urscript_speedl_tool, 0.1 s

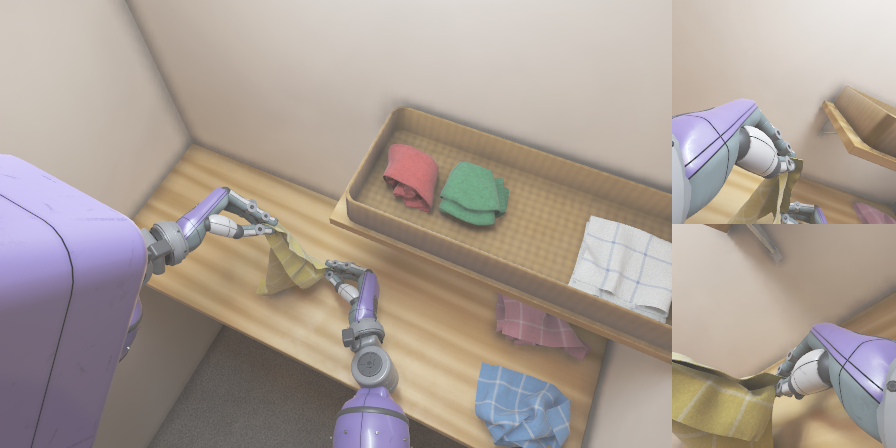R -55 878 395, -73 27 63, 65 0 76, 0, tips 14 40 126, 22 52 126, 4 48 126, -13 47 121. L -142 679 385, 85 53 -1, -7 9 -99, 0, tips 15 -40 125, 22 -50 126, 4 -47 126, -13 -47 122. Base. Camera 1748, -4 87 49, 100 5 0

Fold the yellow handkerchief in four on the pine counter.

speedl(in_tool([0.014, 0.025, -0.103, 0.14, -0.04, -0.05]), a=5) # right
rq_move(255) # right
set_thumb([0.007, 0.084, -0.015]) # right
set_index([-0.011, -0.047, -0.019]) # right
set_middle([0.009, -0.018, -0.010]) # right
set_ring([0.000, 0.000, 0.000]) # right
speedl(in_tool([0.000, 0.000, 0.000, 0.00, 0.00, 0.00]), a=5) # left
rq_move(254) # left
set_thumb([0.000, 0.000, 0.000]) # left
set_index([0.000, 0.000, 0.000]) # left
set_middle([0.000, 0.000, 0.000]) # left
set_ring([0.000, 0.000, 0.000]) # left
set_base([0.000, 0.000, 0.00])
